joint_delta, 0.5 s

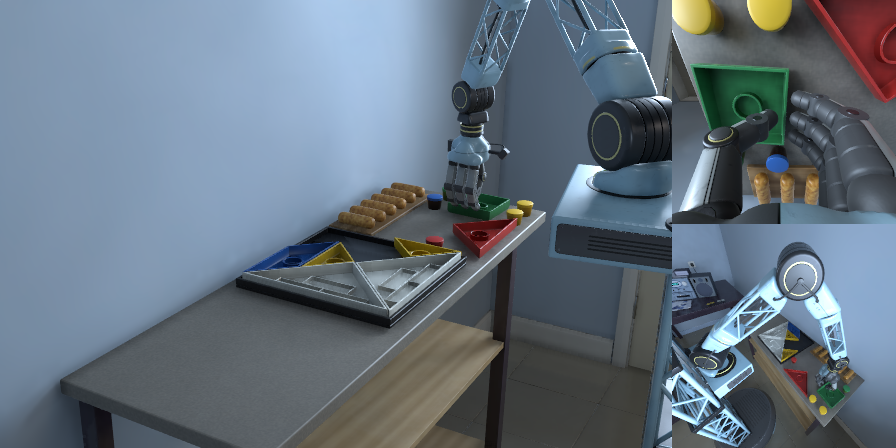R joints 49 41 3 113 -9 25 -115, 471 -445 51, -1 -3 -100, 24 97 -3, 15, tips 0 -20 176, 30 18 178, 0 18 178, -30 18 178. Torso joints 596. Camera -6 1749 805, 34 -87 -35, -93 -36 0

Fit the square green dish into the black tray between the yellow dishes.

R497518496500496480505501t500500500i500500500m500500500r500500500
